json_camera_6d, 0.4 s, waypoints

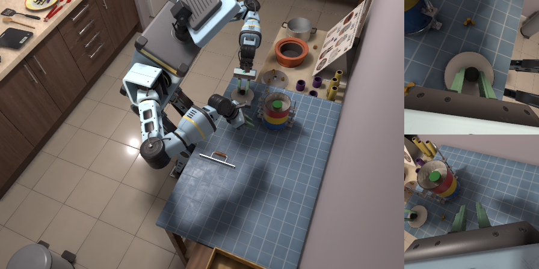R 206 -49 1440, 67 33 67, 18 80 -57, 22. L 214 -229 1771, -9 93 37, -96 -18 22, 31. Base. Camera 1376, -9 -57 -82
{"right": {"position": [0.206, -0.049, 1.440], "rotation": [0.721, -0.499, -0.480, 0.177, 0.803, -0.570], "gripper": 0.022}, "left": {"position": [0.214, -0.229, 1.771], "rotation": [-0.275, 0.332, -0.902, -0.957, -0.183, 0.224], "gripper": 0.031}, "base": [0.000, 0.000, 0.000]}

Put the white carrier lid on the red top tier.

{"right": {"position": [0.207, -0.049, 1.440], "rotation": [0.721, -0.499, -0.480, 0.177, 0.803, -0.570], "gripper": 0.022}, "left": {"position": [0.215, -0.239, 1.754], "rotation": [-0.265, 0.338, -0.903, -0.961, -0.172, 0.217], "gripper": 0.000}, "base": [0.000, 0.000, 0.000]}
